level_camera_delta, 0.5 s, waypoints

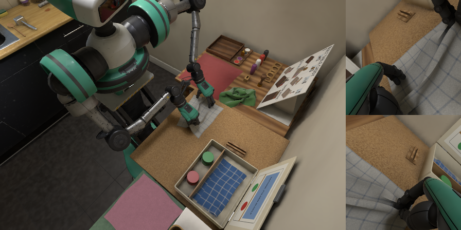R 44 880 535, 0 100 1, 79 0 -61, 0, tips 13 49 121, 25 53 126, 6 63 123, -10 43 56, -22 42 51. L 128 912 684, 1 100 0, -70 1 72, 84, tips 15 7 124, 24 -95 126, 6 -90 125, -10 -40 59, -21 -40 53. Base. Camera 926, -6 84 55, 100 7 0

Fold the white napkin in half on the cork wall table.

R501500500500500500500t505510496i496488495m500497499r500500500l501499501 L502504500500500500486t500497500i500500499m500499501r500500505l501501505 B500500500
